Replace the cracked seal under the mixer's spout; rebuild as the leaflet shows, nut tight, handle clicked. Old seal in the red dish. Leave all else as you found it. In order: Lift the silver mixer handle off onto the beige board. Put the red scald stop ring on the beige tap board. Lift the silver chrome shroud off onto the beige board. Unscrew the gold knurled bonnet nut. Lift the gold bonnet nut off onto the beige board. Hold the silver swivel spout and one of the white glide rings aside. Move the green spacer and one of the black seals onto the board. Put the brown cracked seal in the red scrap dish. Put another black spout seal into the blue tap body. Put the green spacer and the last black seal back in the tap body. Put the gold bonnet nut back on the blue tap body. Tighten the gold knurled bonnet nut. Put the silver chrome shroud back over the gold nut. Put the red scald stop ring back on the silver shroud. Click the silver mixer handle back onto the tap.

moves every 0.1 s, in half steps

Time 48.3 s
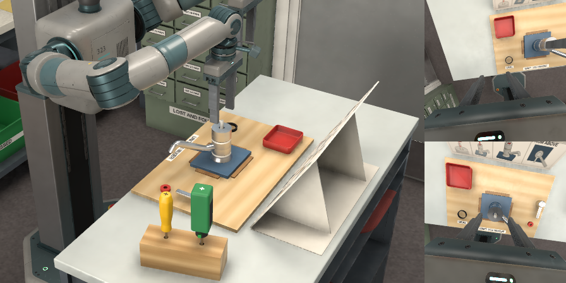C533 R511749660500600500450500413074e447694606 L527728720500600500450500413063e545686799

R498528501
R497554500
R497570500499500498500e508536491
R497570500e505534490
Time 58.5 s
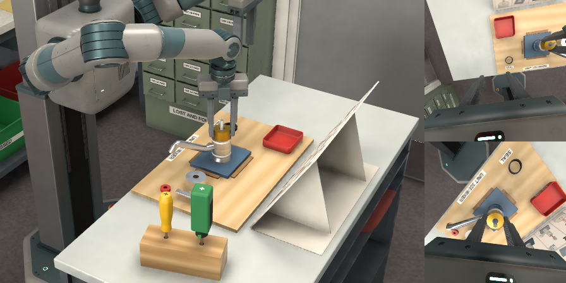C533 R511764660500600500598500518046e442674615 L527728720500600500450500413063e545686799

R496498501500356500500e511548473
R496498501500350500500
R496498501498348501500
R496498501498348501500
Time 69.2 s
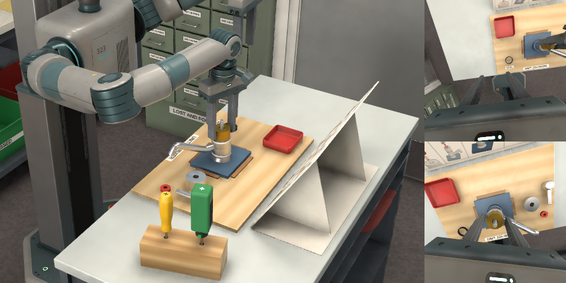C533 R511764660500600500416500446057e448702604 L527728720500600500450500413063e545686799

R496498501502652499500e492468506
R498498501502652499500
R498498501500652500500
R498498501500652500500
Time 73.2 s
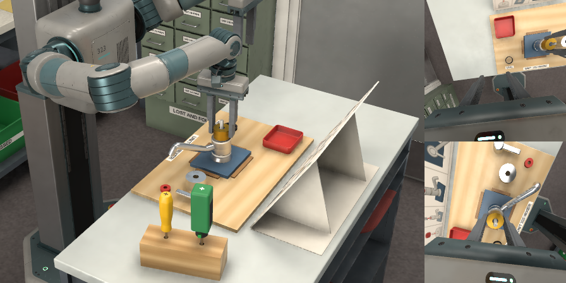C533 R511763660500600500404500527046e446697605 L527728721500600500450500413063e545685800

R496498498499346498500
R496498498499346498500
R496498498499346498500
R496498498499348498500e509534495
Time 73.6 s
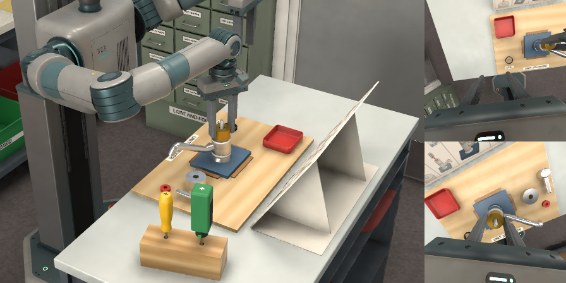C533 R511763660500600500416500446046e447702604 L527728721500600500450500413063e545685799

R496498498499348498500
R496498498500348500500
R497498500500348500500e509528498
R497498500500354500500
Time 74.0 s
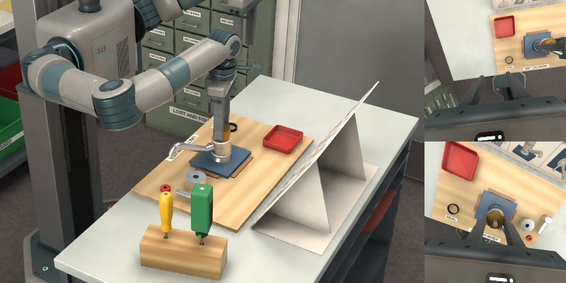C533 R511763660500600500483500401046e449707603 L527728720500600500450500413063e545685799

R497498500500394500500
R497498500500440500500
hold
hold
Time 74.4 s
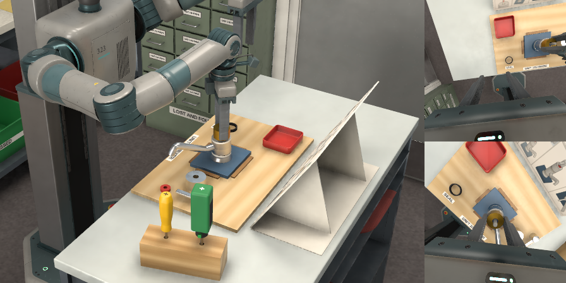C533 R511763660500600500519500402046e449709603 L527728720500600500450500413063e545685799

hold
hold
R497498500500498500515
R497498500500498500511
hold
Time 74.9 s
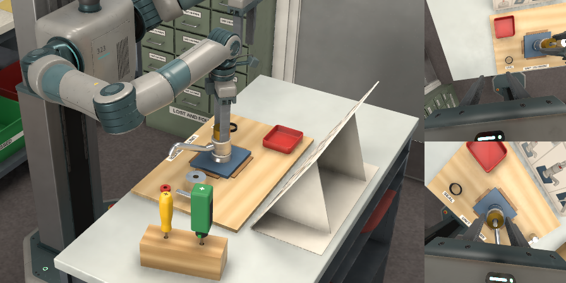C533 R511763660500600500520500402059e449709603 L527728720500600500450500413063e545685799

hold
R498498501500526500500
R498498501500570500500
R498498501500612500500e495476504
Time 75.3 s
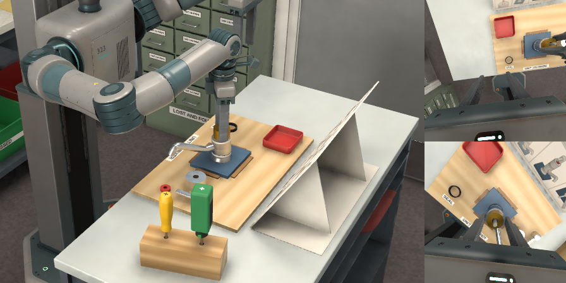C533 R511763660500600500508500400057e449708603 L527728720500600500450500413063e545685799

R497498500500636500500
R497498500500646500500
R497498500500650500500
R497498500500652500500
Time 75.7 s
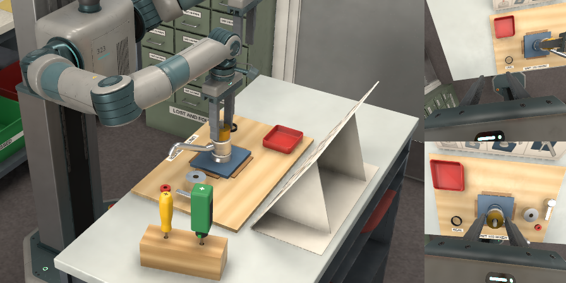C533 R511763660500600500436500423057e448704603 L527728720500600500450500413063e545686799

R498498501500652500500e494470505
R498498501502652499500
R498498501502650499500
R497498500500650497500
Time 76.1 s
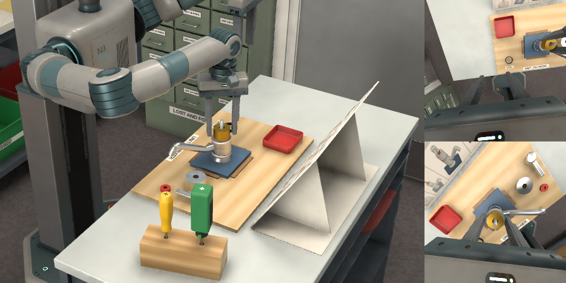C533 R511763660500600500400500496057e447699604 L527728720500600500450500413063e545685799

R497498500500650500500e492464509
R497498500500652500500
R498498501500652500500
R498496501500652500500
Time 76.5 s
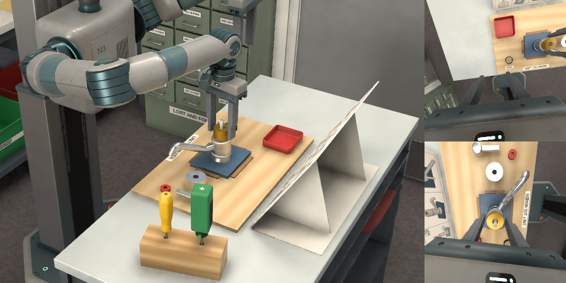C533 R511763660500600500423500563057e446693606 L527728720500600500450500413063e545685799

R498496501502652499500
R497498500502650499500e493464514
R497498500500650497500
R496498501500650500500
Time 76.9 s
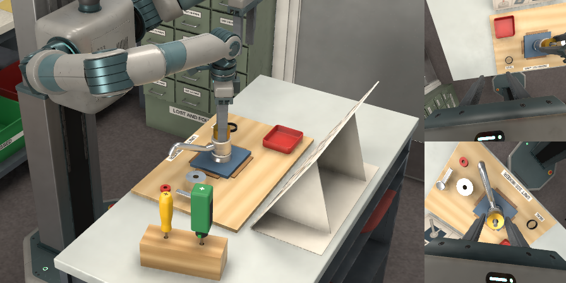C533 R511763660500600500505500600057e444687608 L527728720500600500450500413063e545685799

R498498501500652500500
R498498501500652500500e497458524
R500498500500652500500
R497498500500652500500
